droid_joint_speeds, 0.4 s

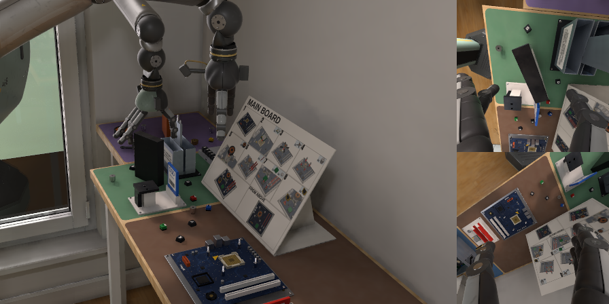R joints 124 0 -124 70 -70 42 68, 604 -13 333, 0 0 -100, 0 100 0, 126, tips 0 -75 145, 23 74 147, 0 74 147, -23 74 147. L joints 116 58 -129 127 -69 1 0, 413 295 156, 0 -1 -100, 90 43 -1, 114, tips 0 67 145, 23 -100 132, 0 -65 146, -23 -100 132. Torso joints 782. Base. Camera 581 -1243 818, 3 91 -42, 100 -2 4

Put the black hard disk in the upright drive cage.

[0.00, 0.00, 0.00, -0.01, 0.00, 0.00, 0.00, 0.00, 0.000, 0.000, 0.000, 0.000, 0.000, 0.000, 0.000, 0.000, 0.000, 0.000, 0.000, 0.000, 0.28, 0.13, -0.09, 0.10, -0.11, 0.13, -2.07, 0.09, 0.000, 0.000, 0.000, 0.000, 0.000, 0.000, 0.000, 0.000, 0.000, 0.000, 0.000, 0.000, -0.001, 0.000, 0.000, 0.000]
